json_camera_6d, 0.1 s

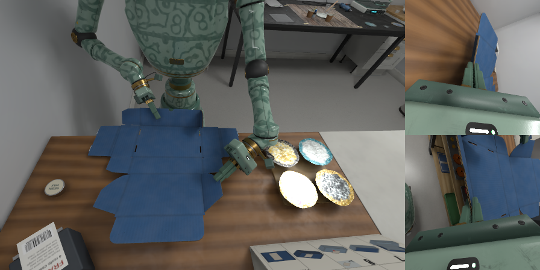R -189 -79 758, 46 87 17, 10 13 -99, 3. L 50 133 558, -74 66 -12, -54 -70 -47, 2. Base. Camera 1395, 8 -61 -79
{"right": {"position": [-0.189, -0.079, 0.758], "rotation": [0.884, -0.467, 0.028, 0.102, 0.134, -0.986], "gripper": 0.003}, "left": {"position": [0.050, 0.133, 0.558], "rotation": [0.397, 0.278, -0.875, -0.545, -0.696, -0.468], "gripper": 0.002}, "base": [0.000, 0.000, 0.000]}

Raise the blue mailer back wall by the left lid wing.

{"right": {"position": [-0.188, -0.077, 0.757], "rotation": [0.889, -0.457, 0.035, 0.105, 0.129, -0.986], "gripper": 0.000}, "left": {"position": [0.050, 0.095, 0.555], "rotation": [0.324, 0.083, -0.942, -0.496, -0.834, -0.244], "gripper": 0.000}, "base": [0.000, 0.000, 0.000]}
